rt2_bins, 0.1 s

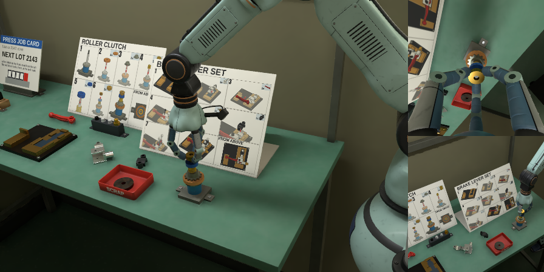R 496 137 132, 0 0 -100, -11 99 0, 24, tips 0 -19 146, 18 10 146, -17 10 146. Base. Camera -124 800 714, 56 -65 -50, -78 -62 -7

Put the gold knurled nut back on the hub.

0 128 128 128 128 128 86 239 128 128 128 128 128 128 128 128 128 128 128 128
